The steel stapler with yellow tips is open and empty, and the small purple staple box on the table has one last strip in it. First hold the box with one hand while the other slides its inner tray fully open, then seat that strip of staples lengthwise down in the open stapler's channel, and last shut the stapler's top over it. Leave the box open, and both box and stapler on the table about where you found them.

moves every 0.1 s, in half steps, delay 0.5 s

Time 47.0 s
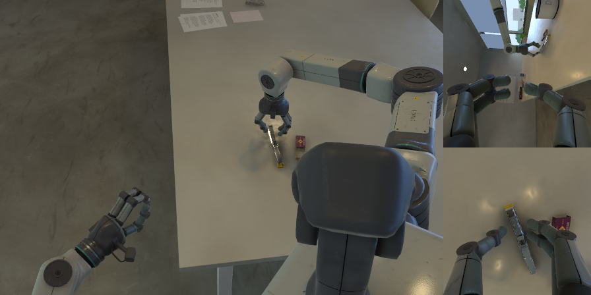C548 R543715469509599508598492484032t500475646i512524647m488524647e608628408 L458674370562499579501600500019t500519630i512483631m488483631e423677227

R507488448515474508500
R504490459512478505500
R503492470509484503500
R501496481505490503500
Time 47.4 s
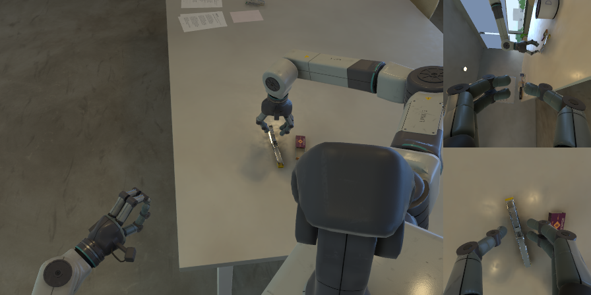C548 R544711464506599514600495493032t500475646i512524647m488524647e613626405 L458674370562499579501600500019t500519630i512483631m488483631e423677227

R502496491
hold
hold
R501496498
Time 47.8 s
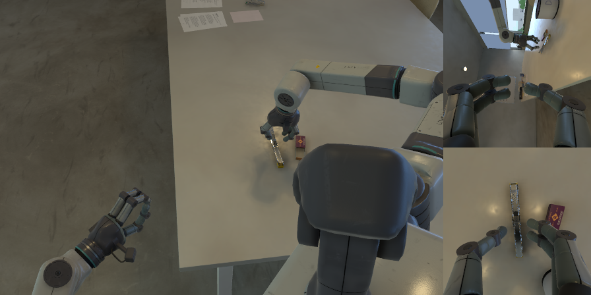C548 R545709455498597525599499510032t500475646i512524647m488524647e623621398 L458674370562499579501600500019t500519630i512483631m488483631e423677227

hold
hold
R502498491506496498500t500502499i500497499m500498499
R502502485511492497500t500506499i500495499m500495499
R503506474520486492500t500502500i500498500m500499500
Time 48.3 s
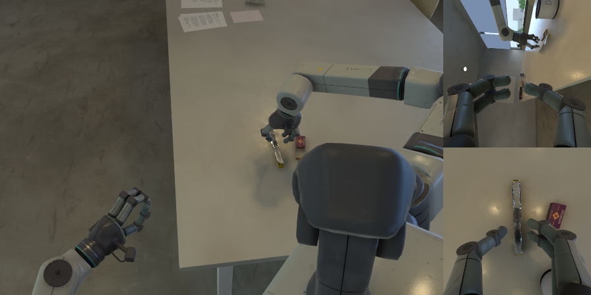C548 R545709453497596526599500513032t500475646i512524647m488524647e625620396 L458674370562499579501600500019t500519630i512483631m488483631e423677227

R503508468528480489500t500505499i500496499m500496499
R503510461534474488500t500499500i500501500m500500501
R504512457538472486500i500501500
R504514459536474487500t500498501
R503514461534476488500
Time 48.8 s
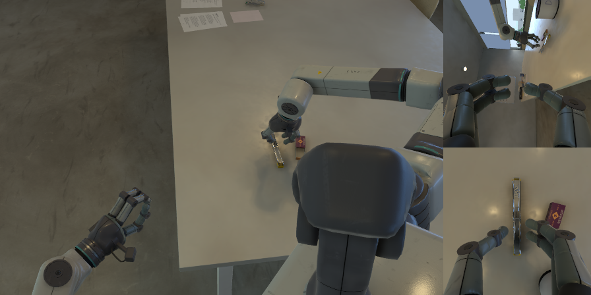C548 R545710452497595531599497517026t500478645i512521646m488521646e626619395 L458674370562499579501600500019t500519630i512483631m488483631e423677227

R501516470528480489500
R501520475520486492500
R502522485511492495500
R502522491
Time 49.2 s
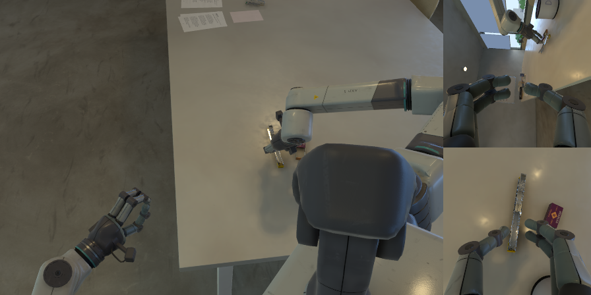C548 R546713445497585553593482532026t500478645i512521646m488521647e628618393 L458674370562499579501600500019t500519630i512483631m488483631e423677227

R501516496
R501510498
hold
hold
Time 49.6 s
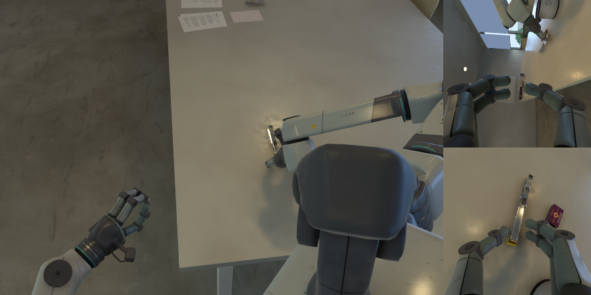C548 R546717440495575566587470540027t500478646i512521646m488521647e627618394 L458674370561499579501600500019t500519630i512483631m488483631e423677227

hold
Rt500502500i500498500m500496499
R503502497t500504500i500496500m500494499
Ri500496500
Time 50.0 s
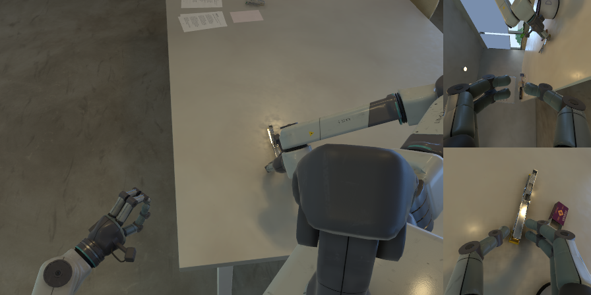C548 R546720439495574567586470540025t500479645i512521646m488521647e625620396 L458674370562499579501600501019t500519630i512483631m488483631e423677228

Rt500503501i500495500m500495500
Rt500503501i500496500m500496500
Rt500503501i500495500m500496500
Rt500499500i500495500m500496500
Rt500501500i500498500m500499500
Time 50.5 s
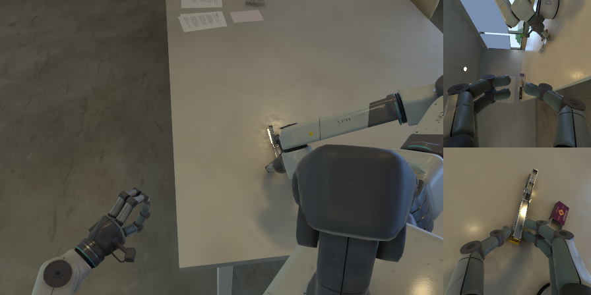C548 R546720439495574567586470540019t500482645i512519646m488517646e625620396 L458674370561499579501600500019t500519630i512483631m488483631e423677228

Rt500509497i500495498m500494498
Rt500517492i500490495m500488494
Rt500518491i500489494m500485493
Ri500491496m500483493
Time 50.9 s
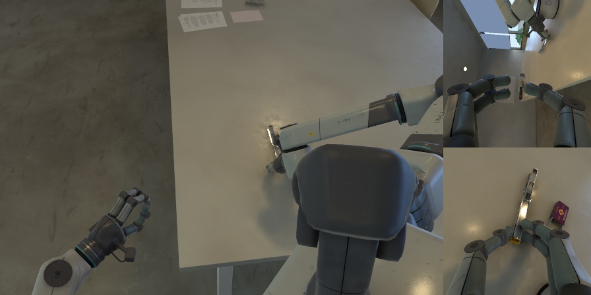C548 R546720439495574567586470540011t500486646i512514646m488514647e625620396 L458674370562499579501600500019t500519630i512483631m488483631e423677228

R501498498t500515492i500496498m500480491
Rt500513494i500496499m500478491
hold
hold
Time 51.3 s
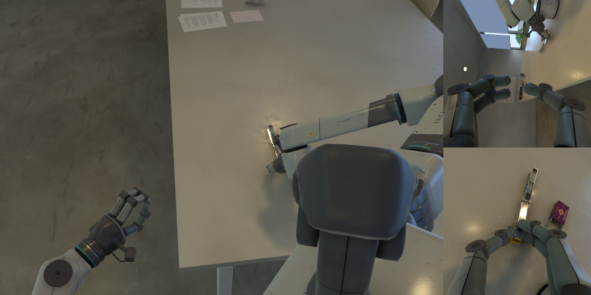C548 R546720439495574567586469540005t500489644i512508644m488514647e625620396 L458674370562499579501600500019t500519630i512483631m488483631e423677228

R502496499496500499500t500512495m500479491
R502492499489500499500
R501486502482500497500t500510496i500499500m500480492
R501482504476500497500t500507497i500502501m500483493
R498478507470500497500t500504499i500504502m500488495e510502491
R498474509467500495500t500502499i500505502m500491496e506504494
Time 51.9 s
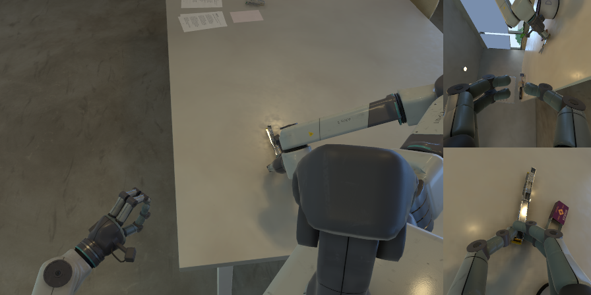C548 R546720439495574567586469540000t500492643i512501642m488515647e625620396 L458674370561499579501600500019t500519630i512483631m488483631e423677227

R497472509463500495500t500501500i500506502e497502503
R499474511463500495500t500499500i500505502m500493497
R498474513463500495500t500501499
R498476513463500495500
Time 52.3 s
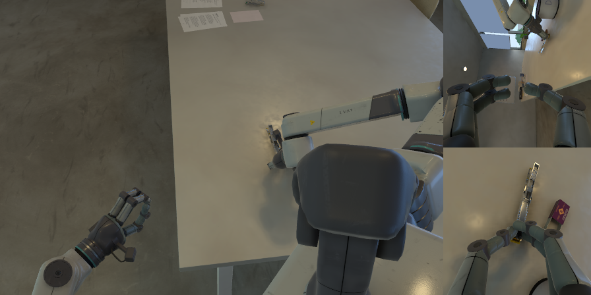C548 R547719439497582558586473544000t500492644i512502642m488513647e626618394 L458674370562499579501600500019t500519630i512483631m488483631e423677228

R496476514461500495500t500505498i500500499
R496478516461500495500t500508497i500498499m500493497
R497480518463500495500t500506498
R498480520462500493500i500499500
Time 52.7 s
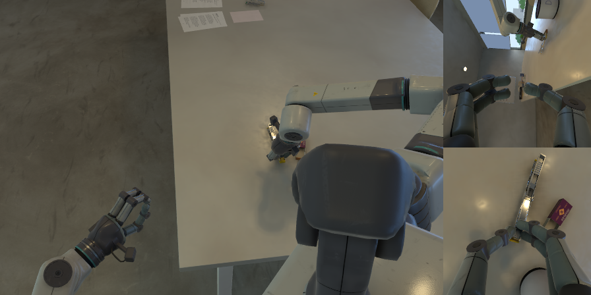C548 R546714441500594535585481549005t500488645i512508644m488512646e627618394 L458674370561499579501600500019t500519630i512483631m488483631e423677227

R496482520462500493500t500506498i500499500m500491497
R498486520463500495500t500505498m500492497
R498488520465500494500t500504498i500501500m500493497
R498488521465500494500
